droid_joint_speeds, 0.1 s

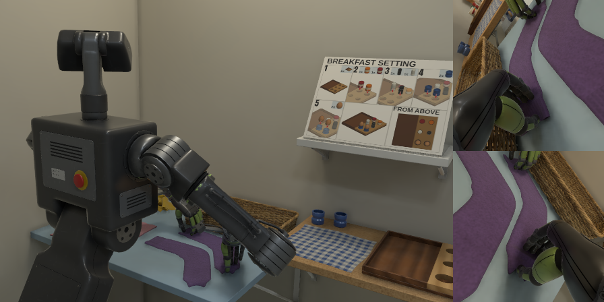R joints 23 49 -56 112 30 -48 26, 408 -156 15, 2 1 -100, 84 55 2, 29, tips 15 24 124, 21 67 125, 4 69 125, -12 69 122, -27 71 109. L joints 50 26 -59 60 90 -59 -79, 547 117 16, 15 -3 -99, 1 100 -3, 29, tips 14 -23 124, 21 -66 125, 4 -68 125, -12 -69 122, -28 -71 109. Torso joints 473. Base. Camera -708 -872 707, 81 53 -23, 55 -83 2

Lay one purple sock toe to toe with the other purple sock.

[0.00, -0.02, -0.01, -0.04, -0.01, 0.02, -0.01, 0.79, 0.000, 0.000, 0.000, 0.000, -0.015, -0.004, 0.000, -0.015, -0.002, 0.000, -0.013, 0.000, -0.001, -0.014, 0.000, 0.00, -0.01, -0.01, 0.02, -0.02, 0.01, 0.03, 0.78, 0.008, -0.013, 0.000, 0.000, 0.010, 0.003, 0.000, 0.013, 0.000, 0.000, 0.014, 0.000, -0.001, 0.014, 0.000, 0.000, 0.000, 0.000, 0.00]
